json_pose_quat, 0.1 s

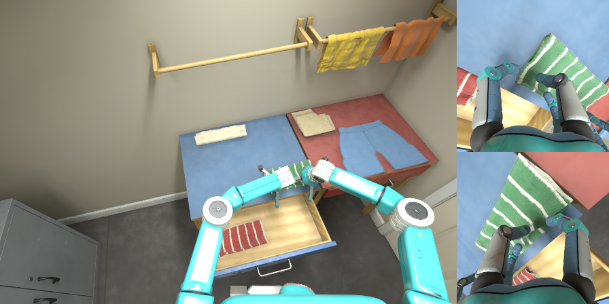R 613 -148 859, 35 7 -93, -93 -9 -36, 99, tips 0 -15 123, 36 0 123, 0 98 106, -36 0 124. L 589 -2 857, 34 5 -94, 93 10 35, 102, tips 0 15 123, 36 0 123, 0 -101 104, -36 0 123. Base. Camera 91 150 1868, 56 4 -83, 1 -100 -5
{"right": {"position": [0.613, -0.148, 0.859], "rotation": [0.145, -0.731, 0.657, -0.110], "gripper": 0.099, "thumb": [0.000, -0.015, 0.123], "index": [0.036, 0.000, 0.123], "middle": [0.000, 0.098, 0.106], "ring": [-0.036, 0.000, 0.124]}, "left": {"position": [0.589, -0.002, 0.857], "rotation": [0.114, 0.657, 0.733, 0.134], "gripper": 0.102, "thumb": [0.000, 0.015, 0.123], "index": [0.036, 0.000, 0.123], "middle": [0.000, -0.101, 0.104], "ring": [-0.036, 0.000, 0.123]}, "base": [0.000, 0.000, 0.000]}

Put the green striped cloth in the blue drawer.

{"right": {"position": [0.636, -0.155, 0.854], "rotation": [0.159, -0.755, 0.626, -0.113], "middle": [0.000, 0.097, 0.107], "ring": [-0.037, 0.000, 0.124]}, "left": {"position": [0.605, -0.012, 0.851], "rotation": [0.116, 0.622, 0.760, 0.149], "ring": [-0.037, 0.000, 0.124]}, "base": [0.000, 0.000, 0.001]}
